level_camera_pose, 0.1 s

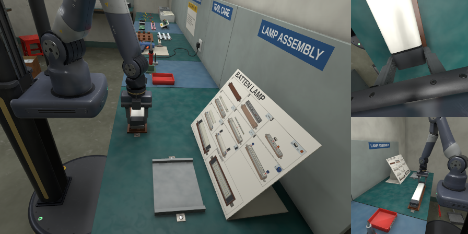R -112 478 650, 0 100 0, 99 0 12, 55. Base. Camera 527, 5 57 82, 100 -9 0
R472619412500600500599500512055 B500500500

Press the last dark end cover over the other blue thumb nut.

R472620413500600500599500512045
